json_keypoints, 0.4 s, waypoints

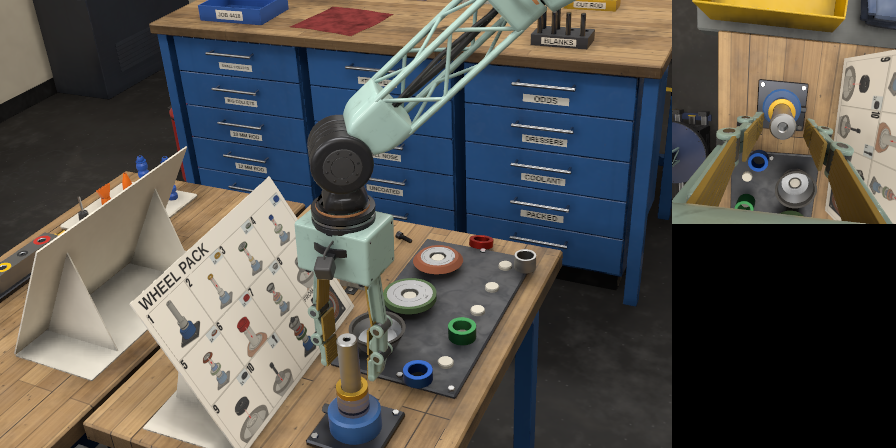R 774 494 131, 2 3 -100, 100 -5 2, 69. Camera 239 1397 977, 44 -74 -50, -88 -46 -9
{"arm": {"points": [771.4, 489.9, 251.0, 729.4, 496.1, 130.3, 818.3, 491.7, 132.0]}}

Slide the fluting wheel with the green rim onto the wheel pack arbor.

{"arm": {"points": [777.5, 295.4, 239.1, 735.3, 357.1, 123.7, 860.2, 308.3, 129.9]}}
